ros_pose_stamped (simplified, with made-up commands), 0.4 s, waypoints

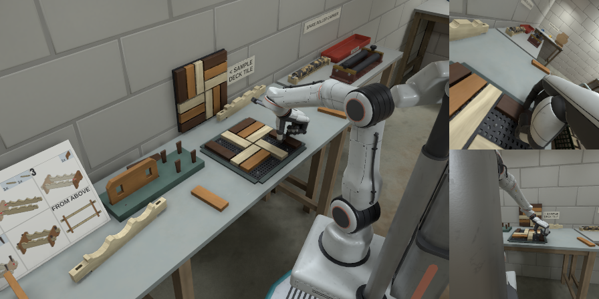R 413 -354 870, 1 0 -100, -26 -97 0, 2, tips 25 49 152, 26 84 153, 9 61 100, -14 57 90, -30 56 81. Base. Camera 37 882 1787, 38 -70 -61, -88 -48 -1
pose: {position: {x: 0.4135, y: -0.3544, z: 0.8697}, orientation: {x: 0.991, y: -0.132, z: 0.005, w: 0.001}}
gripper: {position: 0.0019}
thumb: {thumb_x: 0.0250, thumb_y: 0.0492, thumb_z: 0.1515}
index: {index_x: 0.0262, index_y: 0.0841, index_z: 0.1529}
middle: {middle_x: 0.0091, middle_y: 0.0608, middle_z: 0.1001}
ring: {ring_x: -0.0138, ring_y: 0.0570, ring_z: 0.0896}
little: {little_x: -0.0297, little_y: 0.0559, little_z: 0.0807}
base: {forward: 0.0000, left: 0.0000, turn_left: 0.000}

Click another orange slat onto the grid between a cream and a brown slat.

pose: {position: {x: 0.3984, y: -0.3989, z: 0.9031}, orientation: {x: 0.991, y: -0.131, z: 0.000, w: 0.000}}
gripper: {position: 0.0032}
thumb: {thumb_x: 0.0244, thumb_y: 0.0465, thumb_z: 0.1546}
index: {index_x: 0.0255, index_y: 0.0869, index_z: 0.1561}
middle: {middle_x: 0.0091, middle_y: 0.0615, middle_z: 0.0983}
ring: {ring_x: -0.0147, ring_y: 0.0569, ring_z: 0.0868}
little: {little_x: -0.0288, little_y: 0.0567, little_z: 0.0776}
base: {forward: 0.0002, left: 0.0003, turn_left: 0.000}
